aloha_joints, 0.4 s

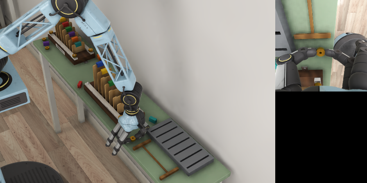R joints 37 47 -2 111 4 22 139, 534 -383 13, 0 0 -100, -100 2 0, 21, tips 0 -25 157, 30 108 169, 0 19 159, -30 110 168. Torso joints 569. Base. Camera -60 -1420 1284, 40 66 -63, 86 -51 0
[0.652, 0.815, -0.034, 1.937, 0.069, 0.386, 2.424, 0.13, 0.000, -0.025, 0.157, 0.030, 0.108, 0.169, 0.000, 0.019, 0.159, -0.030, 0.110, 0.168, 0.569, 0.000, 0.000, 0.000]

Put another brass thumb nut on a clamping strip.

[0.606, 0.763, 0.003, 1.939, 0.000, 0.433, 2.353, 0.04, 0.000, -0.020, 0.155, 0.030, 0.100, 0.175, 0.000, 0.012, 0.156, -0.030, 0.098, 0.175, 0.569, 0.000, 0.000, 0.000]
